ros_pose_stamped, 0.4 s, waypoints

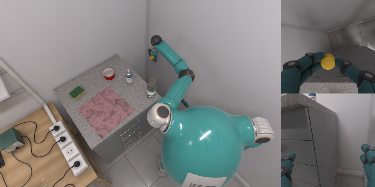R 371 52 696, 42 91 1, 91 -42 -4, 126, tips 0 -75 146, 12 74 147, -12 74 147. L 626 294 993, 33 6 -94, -84 -43 -32, 22, tips 0 22 146, 12 -16 146, -12 -20 146. Camera -299 286 1925, 53 6 -85, 10 -99 -1
right_pose: {position: {x: 0.3712, y: 0.0523, z: 0.6963}, orientation: {x: -0.601, y: -0.368, z: -0.591, w: 0.392}}
right_gripper: {position: 0.1261}
right_thumb: {thumb_x: 0.0000, thumb_y: -0.0754, thumb_z: 0.1456}
right_index: {index_x: 0.0115, index_y: 0.0742, index_z: 0.1465}
right_middle: {middle_x: -0.0115, middle_y: 0.0743, middle_z: 0.1466}
left_pose: {position: {x: 0.6256, y: 0.2935, z: 0.9925}, orientation: {x: -0.837, y: 0.520, z: -0.124, w: 0.114}}
left_gripper: {position: 0.0222}
left_thumb: {thumb_x: 0.0000, thumb_y: 0.0216, thumb_z: 0.1456}
left_index: {index_x: 0.0115, index_y: -0.0158, index_z: 0.1464}
left_middle: {middle_x: -0.0115, middle_y: -0.0196, middle_z: 0.1461}

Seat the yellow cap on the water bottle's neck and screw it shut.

right_pose: {position: {x: 0.3673, y: 0.0519, z: 0.7023}, orientation: {x: -0.605, y: -0.365, z: -0.589, w: 0.393}}
right_thumb: {thumb_x: 0.0000, thumb_y: -0.0747, thumb_z: 0.1456}
right_index: {index_x: 0.0115, index_y: 0.0735, index_z: 0.1464}
right_middle: {middle_x: -0.0115, middle_y: 0.0736, middle_z: 0.1463}
left_pose: {position: {x: 0.6256, y: 0.2935, z: 0.9965}, orientation: {x: -0.838, y: 0.521, z: -0.119, w: 0.112}}
left_gripper: {position: 0.0074}
left_thumb: {thumb_x: 0.0000, thumb_y: 0.0093, thumb_z: 0.1411}
left_index: {index_x: 0.0115, index_y: -0.0075, index_z: 0.1435}
left_middle: {middle_x: -0.0115, middle_y: -0.0094, middle_z: 0.1429}
